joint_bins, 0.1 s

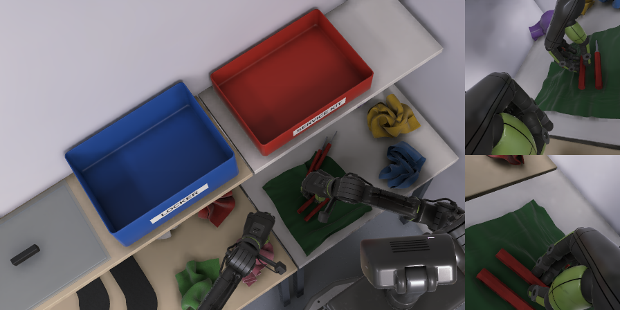R joints 14 20 -36 116 12 -80 26, 423 -69 26, -1 5 -100, 95 31 0, 8, tips 16 35 125, 21 58 126, 4 57 126, -12 53 122, -28 54 109. L joints 62 60 -90 123 47 -28 22, 405 103 89, 15 -21 -97, -55 79 -25, 0, tips 21 -44 80, 17 -48 125, 7 -44 75, -10 -40 66, -22 -38 60. Torso joints 427. Base. Camera -57 321 1932, 36 -13 -92, -55 -83 -10

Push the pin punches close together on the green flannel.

126 127 127 132 122 123 133 0 128 128 128 128 128 128 128 128 128 128 128 128 128 128 128 128 128 128 128 128 128 128 0 128 128 128 128 128 128 128 128 128 128 128 128 128 128 128 128 128 128 128
